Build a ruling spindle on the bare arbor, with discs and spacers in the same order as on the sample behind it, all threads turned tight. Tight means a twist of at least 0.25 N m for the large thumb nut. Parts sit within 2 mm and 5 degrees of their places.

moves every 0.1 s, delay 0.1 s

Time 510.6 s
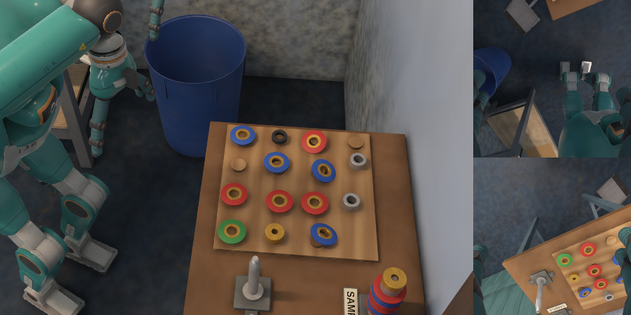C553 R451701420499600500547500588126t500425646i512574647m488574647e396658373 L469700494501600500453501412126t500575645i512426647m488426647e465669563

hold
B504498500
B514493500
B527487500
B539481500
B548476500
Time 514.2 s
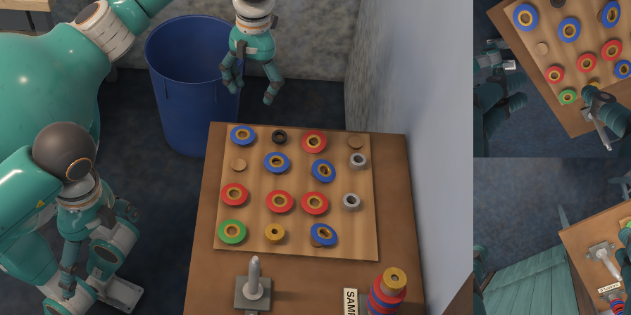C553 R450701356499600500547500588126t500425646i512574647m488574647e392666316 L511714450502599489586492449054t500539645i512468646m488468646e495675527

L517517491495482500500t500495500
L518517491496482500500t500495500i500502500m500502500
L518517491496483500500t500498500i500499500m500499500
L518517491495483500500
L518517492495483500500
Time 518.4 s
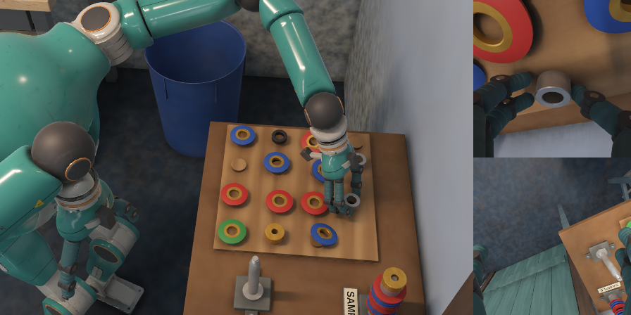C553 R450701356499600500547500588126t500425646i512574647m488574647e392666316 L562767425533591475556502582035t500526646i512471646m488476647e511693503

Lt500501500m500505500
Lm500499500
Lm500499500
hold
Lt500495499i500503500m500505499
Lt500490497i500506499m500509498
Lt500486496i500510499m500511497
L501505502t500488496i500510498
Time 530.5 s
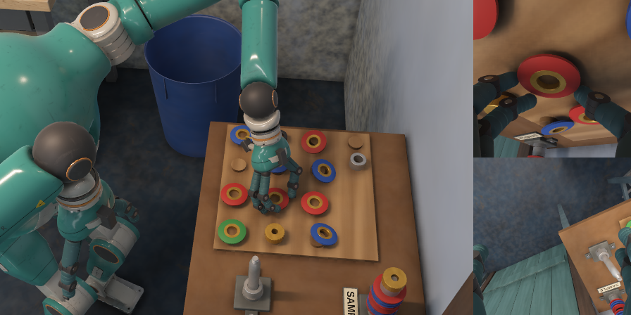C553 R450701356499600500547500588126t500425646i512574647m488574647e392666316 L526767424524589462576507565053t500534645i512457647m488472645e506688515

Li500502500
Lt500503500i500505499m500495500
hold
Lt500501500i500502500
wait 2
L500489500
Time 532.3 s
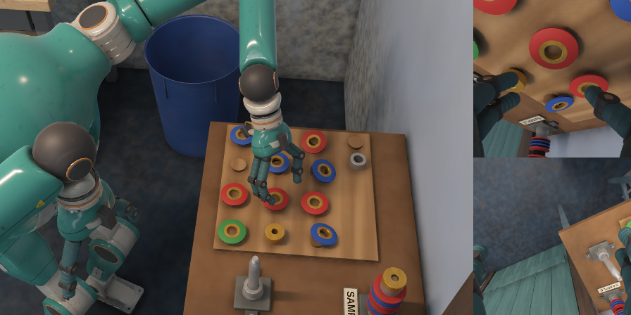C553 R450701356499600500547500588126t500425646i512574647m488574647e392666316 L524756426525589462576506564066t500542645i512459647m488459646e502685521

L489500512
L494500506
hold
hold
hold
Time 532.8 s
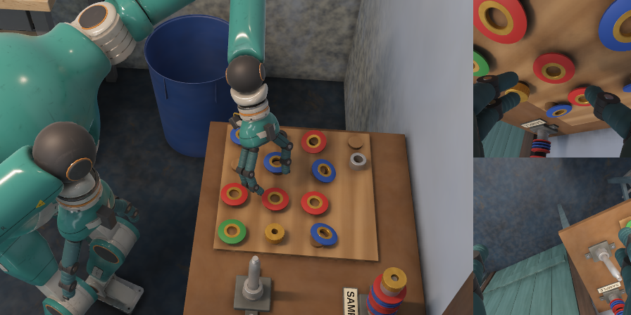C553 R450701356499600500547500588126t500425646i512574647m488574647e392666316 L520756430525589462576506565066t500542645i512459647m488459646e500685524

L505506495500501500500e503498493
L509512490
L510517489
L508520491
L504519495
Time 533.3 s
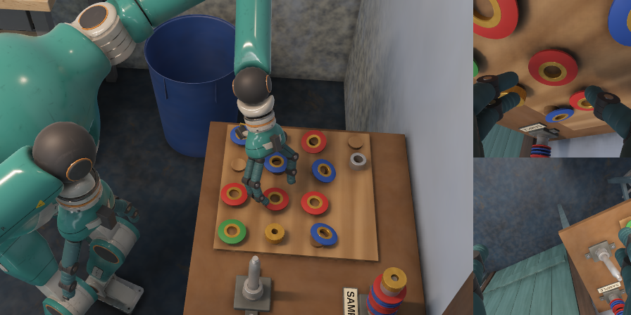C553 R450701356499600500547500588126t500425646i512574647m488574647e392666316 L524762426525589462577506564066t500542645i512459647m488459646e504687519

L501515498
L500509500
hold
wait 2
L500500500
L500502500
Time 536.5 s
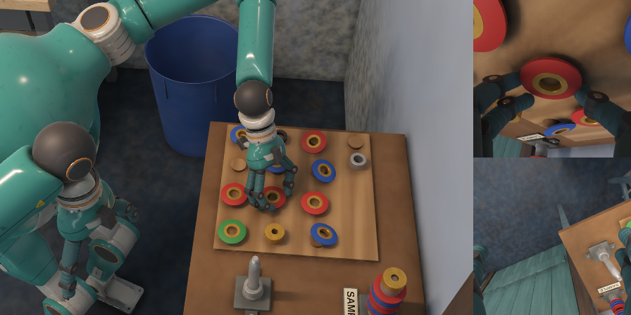C553 R450701356499600500547500588126t500425646i512574647m488574647e392666316 L524767426525589462577506564045t500531645i512463647m488476645e505689517

Lt500502500i500497500m500498500
Lt500504500i500496500m500496500
Lt500510500i500492500m500485501
Lt500509500i500495500m500486501
Li500499500m500488501
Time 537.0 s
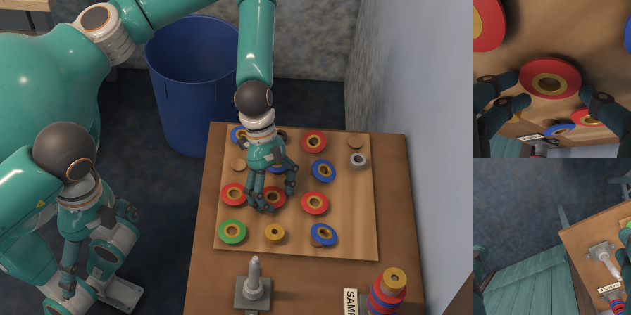C553 R450701356499600500547500588126t500425646i512574647m488574647e392666316 L524767426525589462577506564062t500539645i512456647m488465646e505689517

Li500503500
hold
hold
L500489500
L500478500
L500473500
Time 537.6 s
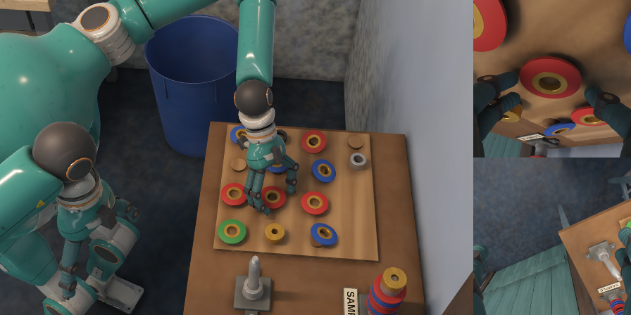C553 R450701356499600500547500588126t500425646i512574647m488574647e392666316 L524764425525589462577506564066t500542645i512459647m488460646e504687518

L500475500
L500484499
hold
hold
hold
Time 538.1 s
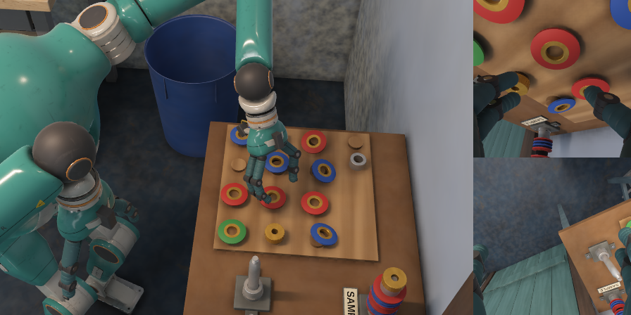C553 R450701356499600500547500588126t500425646i512574647m488574647e392666316 L524756425525589462577506564066t500542645i512459647m488460646e503685519

L494500507
L488500514
L487499515
L490500511
L495500505
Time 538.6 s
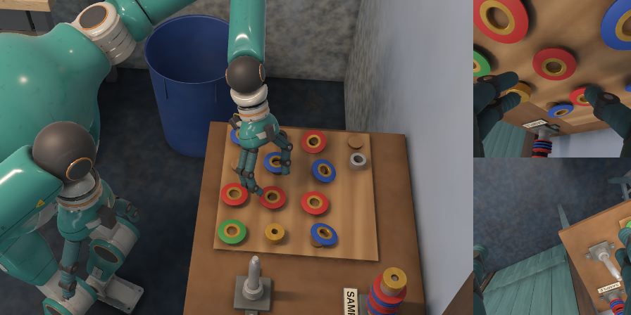C553 R450701356499600500547500588126t500425646i512574647m488574647e392666316 L519756431525589462577506564066t500542645i512459647m488460646e500686525

hold
hold
L505506495501499500500
L509512490e508498486
L509518489
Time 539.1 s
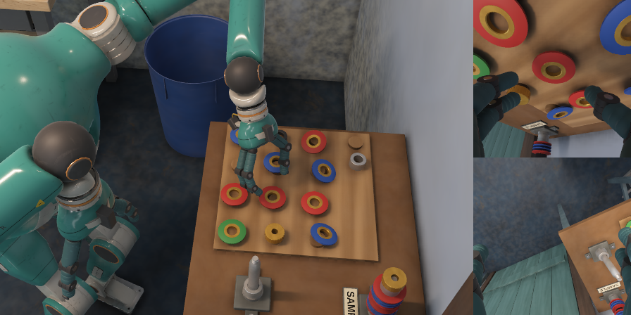C553 R450701356499600500547500588126t500425646i512574647m488574647e392666316 L520758429525589463576506565066t500542645i512459647m488460646e502686522

L508520491
L504519496
L501515499
L500508500
L500503500
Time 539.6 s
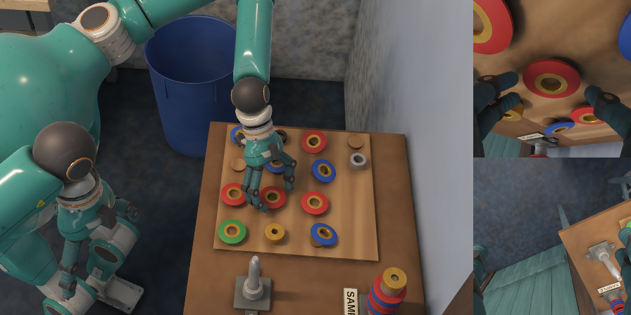C553 R450701356499600500547500588126t500425646i512574647m488574647e392666316 L522767427525589463576506565066t500542645i512459647m488460646e505689518

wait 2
L500500500
L500502500
L500503500
L500504500
L500504500
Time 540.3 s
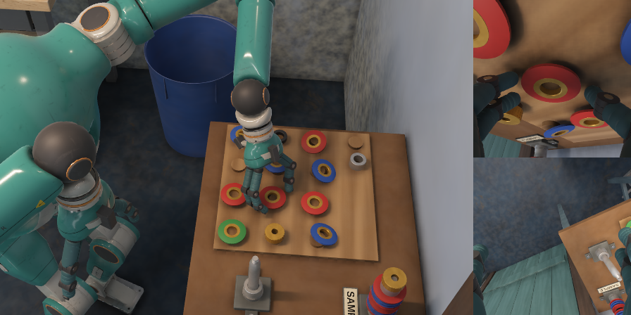C553 R450701356499600500547500588126t500425646i512574647m488574647e392666316 L523767427526589463576505565066t500542645i512459647m488460646e505689518

L500500500
hold
Lt500500501
hold
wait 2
Lt500496500i500504500m500504500
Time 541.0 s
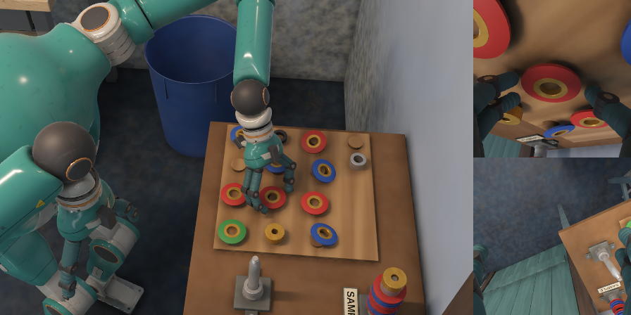C553 R450701356499600500547500588126t500425646i512574647m488574647e392666316 L523767427526589463576505565066t500542646i512459647m488460646e505689518

Lt500490500i500511500m500505500
Lm500505500
Lt500495499i500505499m500505500
Lt500500499i500500499m500505500
Lm500505500
Lt500489498i500508499m500506499
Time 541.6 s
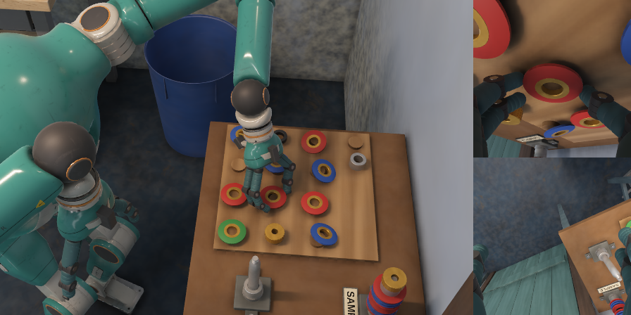C553 R450701356499600500547500588126t500425646i512574647m488574647e392666316 L523767427525589463576505565053t500536645i512464646m488467646e505689518

Lt500479495i500517497m500512497
Lt500472492i500523495m500517496
Lt500477493m500512497
Lt500479494i500522496
Lt500488497i500519497m500501500
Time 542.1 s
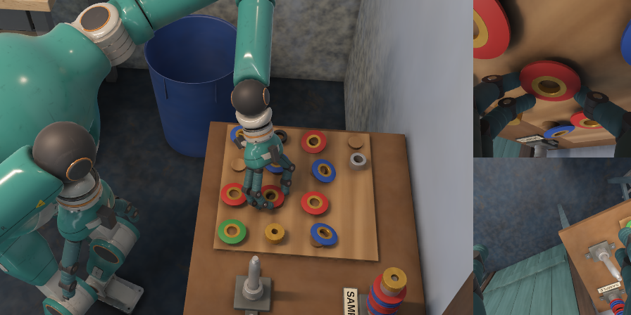C553 R450701356499600500547500588126t500425646i512574647m488574647e392666316 L523767427525589463576505565039t500527644i512464646m488479644e505689518

Lt500493499i500515498m500496501
Lt500496499i500510499
Lt500498499i500503500m500499500
Lt500500499i500499500m500501499
L500500500t500501500i500498500m500500499
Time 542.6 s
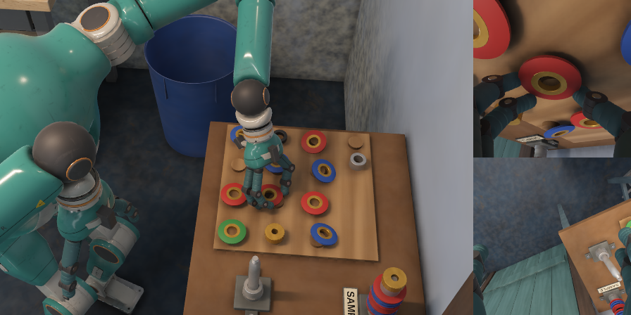C553 R450701356499600500547500588126t500425646i512574647m488574647e392666316 L523767427525589463576506565042t500529644i512463647m488477645e505689518

Lt500502500i500497500m500498500
Lt500503500i500496500m500496500
Lt500511501i500491500m500484502
Li500494500m500484502
Li500499500
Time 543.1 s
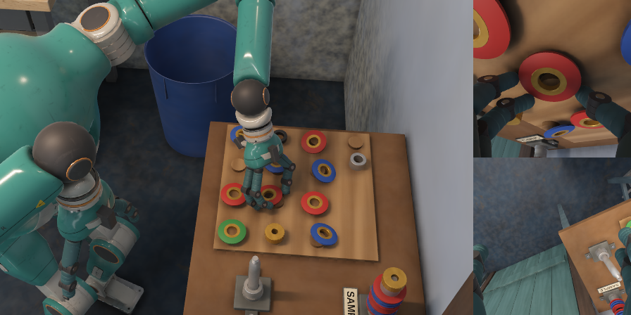C553 R450701356499600500547500588126t500425646i512574647m488574647e392666316 L523767427525589463576505565057t500536645i512456647m488469645e505689518

Li500504500m500494501
Lt500502500
Lt500502500
Lt500502500m500499500
Lt500502500
hold
L500499500
L500490500
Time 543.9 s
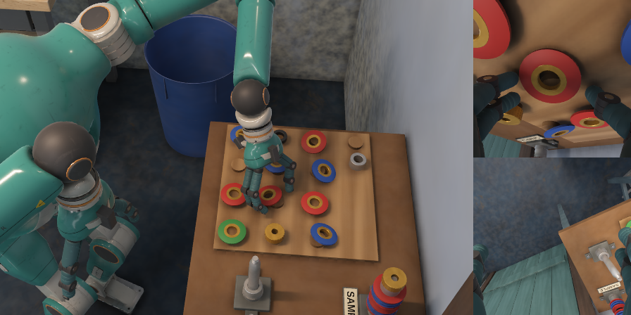C553 R450701356499600500547500588126t500425646i512574647m488574647e392666316 L523767427525589463576505565067t500543645i512459647m488459647e505689518

L500479500
L500474500t500499500
L500475500
L500484500
hold
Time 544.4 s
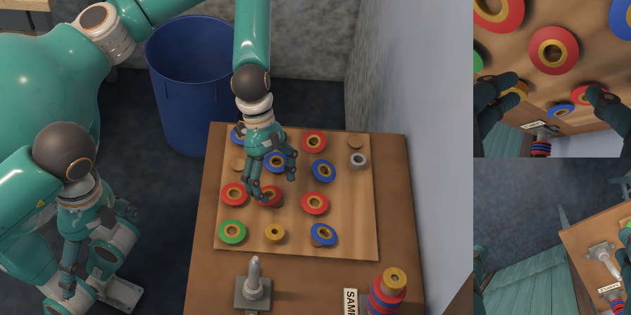C553 R450701356499600500547500588126t500425646i512574647m488574647e392666316 L522756427525589463576505565067t500542645i512459647m488459647e503686520

hold
hold
L496501498504500506500
L492503496508501512500
L491503494510502514500e508494476
L491503494511502515500
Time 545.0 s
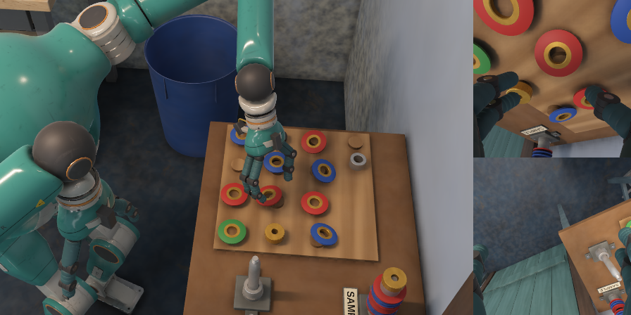C553 R450701356499600500547500588126t500425646i512574647m488574647e392666316 L520757426514594469576509564066t500542645i512459647m488459647e505684514

L491503494511501515500
L491503494510501514500
L490504494508501511500
L490507494506501509500
L492514496504501505500
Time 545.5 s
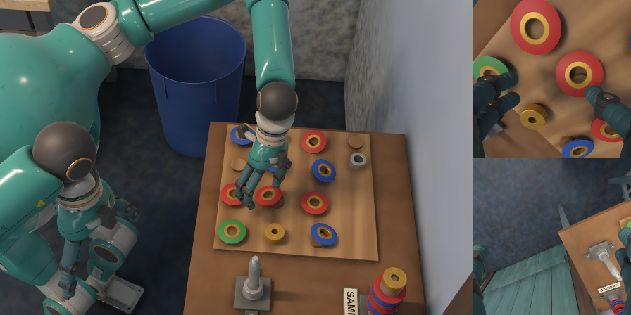C553 R450701356499600500547500588126t500425646i512574647m488574647e392666316 L514759423490599486574517565066t500542645i512459647m488459647e509685501

L496517497
L501512496
L507504494
L510500493
L509499494
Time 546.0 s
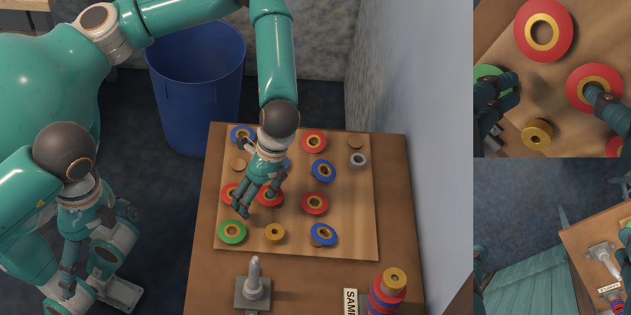C553 R450701356499600500547500588126t500425646i512574647m488574647e392666316 L515764420487599489574517565066t500542645i512459647m488459647e511688497

L505493497
L503486501500500499500
L506485509503500496500
L511490516506500493500e496489504
L514495518507500492500e496490505
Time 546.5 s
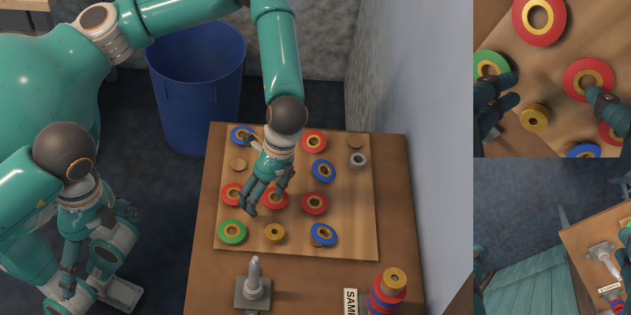C553 R450701356499600500547500588126t500425646i512574647m488574647e392666316 L518759422491599492575512565066t500542645i512459647m488459647e509684498

L513498516506500493500e497493503
L507500510504500496500
hold
hold
hold
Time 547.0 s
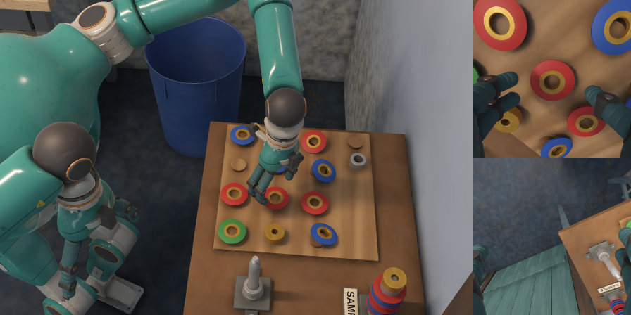C553 R450701356499600500547500588126t500425646i512574647m488574647e392666316 L522758428499600499575502566066t500542645i512459647m488459647e509683499

L502510498
L504520497
L503523498
L501519499500500499500
L500511500
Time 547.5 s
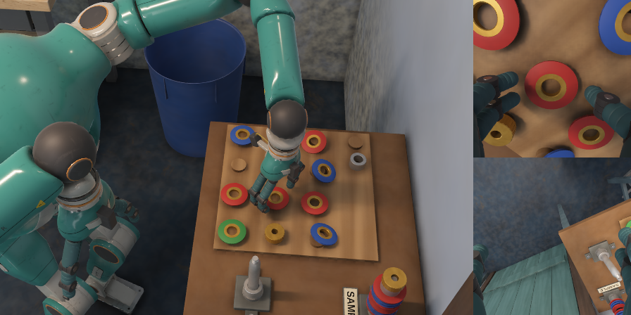C553 R450701356499600500547500588126t500425646i512574647m488574647e392666316 L523767427499600499575501566066t500542645i512459647m488459647e510686497

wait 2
Lt500496500i500504500m500504500
Lt500495500i500505500m500505500
Lt500495500i500505500m500505500
Lt500495500i500505500m500505500
Lt500495500i500505500m500505500
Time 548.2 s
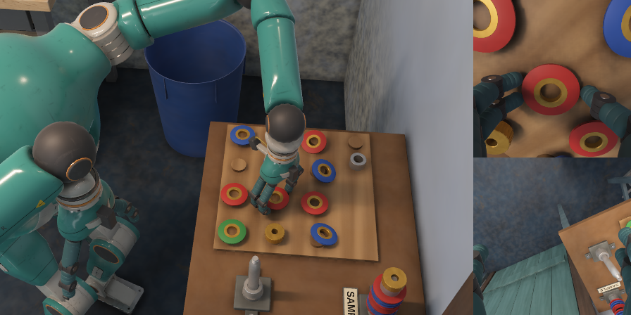C553 R450701356499600500547500588126t500425646i512574647m488574647e392666316 L523768427500600499575501566054t500536645i512464647m488465647e510687497

Lt500495500i500505500m500505500
Lt500501500i500501500m500501500
Lt500495499i500504499m500503499
Lt500490498i500507499m500507499
Lt500485497i500510498m500510498
hold
Lt500486497i500511498m500511498
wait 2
L499489498
L498477494
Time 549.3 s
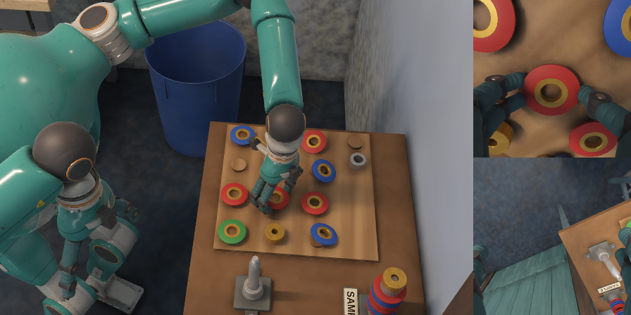C553 R450701356499600500547500588126t500425646i512574647m488574647e392666316 L523767427499600499575501566050t500533645i512466647m488467646e510686497

L496467484
L494463474
L493462467e496483471
L491465463e495484466
L490466462e494486463
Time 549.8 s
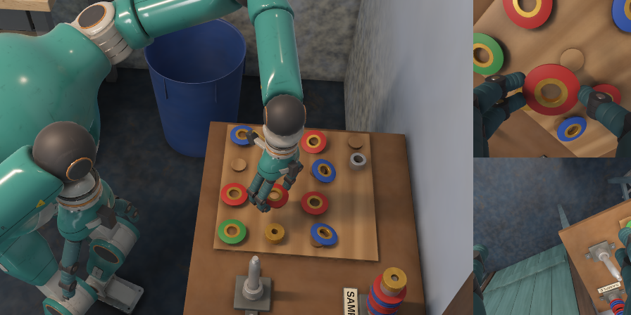C553 R450701356499600500547500588126t500425646i512574647m488574647e392666316 L521749415500600499575501566050t500533645i512466647m488467646e508678485

L491466462e492487464
L491465462500501500500
L490467461
L490472459
L490480457500500500500
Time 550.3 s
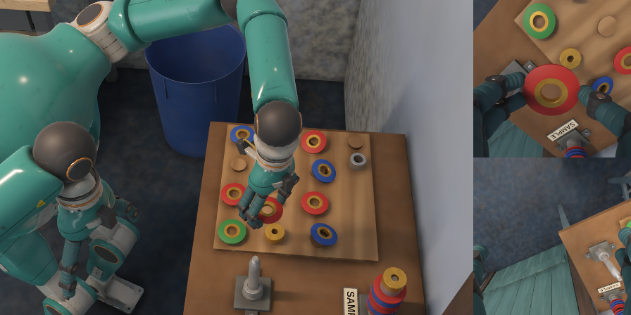C553 R450701356499600500547500588126t500425646i512574647m488574647e392666316 L515731393499600500576501565050t500533645i512466647m488467646e502673464

L490497459
L491512463
L494518474
L496514484
L498507493
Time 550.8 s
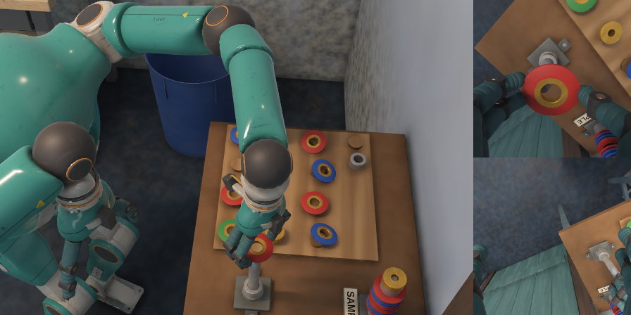C553 R450701356499600500547500588126t500425646i512574647m488574647e392666316 L511733375499600500576501565050t500533645i512466647m488467646e497677447

hold
hold
L500504500
L500509500499499501500
L500514500
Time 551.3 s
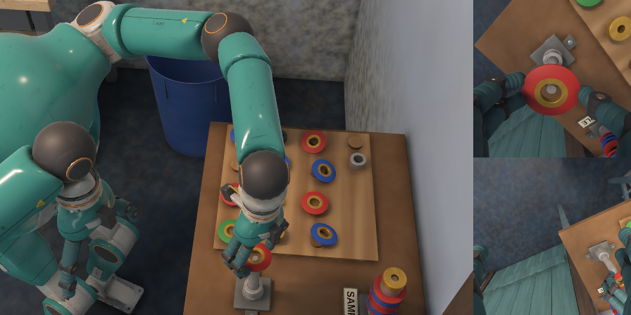C553 R450701356499600500547500588126t500425646i512574647m488574647e392666316 L510736374498600499576502565050t500533645i512466647m488467646e497678447

L500519500
L500525500
L500530500
L500533500
L500532500
